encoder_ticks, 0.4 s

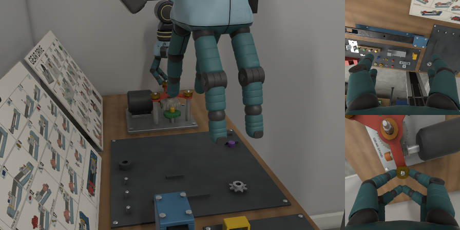R joints 15 92 -57 87 95 -48 18, 318 -565 956, 1 0 -100, 92 -40 1, 20, tips 18 -18 130, 19 18 130, -19 5 125, -19 -5 125. L joints 73 40 -70 98 -102 100 -36, 489 162 1156, 0 0 -100, 0 -100 0, 112, tips 19 66 131, 19 -66 131, -19 -66 131, -19 66 131. Torso joints 900. Base. Camera 627 473 1286, -28 -88 -39, -95 31 -2
2218,3094,1403,3041,3124,1504,2250,20,18,-18,130,19,18,130,-19,5,125,-19,-5,125,2873,2504,1253,3162,886,3188,1643,112,19,66,131,19,-66,131,-19,-66,131,-19,66,131,900,0,0,2048

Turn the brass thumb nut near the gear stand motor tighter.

2218,3095,1404,3043,3125,1503,2271,5,18,9,116,19,-22,103,-19,-20,107,-19,19,107,2873,2505,1254,3162,886,3187,1642,112,19,66,131,19,-66,131,-19,-66,131,-19,66,131,900,0,0,2048
